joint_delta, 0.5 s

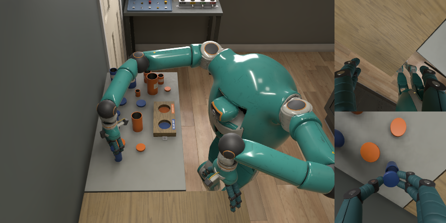R joints 91 50 -73 70 91 -88 -56, 577 -214 87, -1 -1 -100, -10 100 -1, 25, tips 0 -21 144, 12 22 146, -12 20 146. L joints 94 77 -61 111 -74 100 -33, 420 255 228, 0 0 -100, 0 -100 0, 126, tips 0 75 145, 12 -74 147, -12 -74 147. Torso joints 472. Base. Camera 877 561 1119, -42 -56 -71, -81 59 1

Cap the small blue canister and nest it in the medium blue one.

R492507482526502523517485t500533483i500473489m500472488 L499500500500500500500500 B500500500
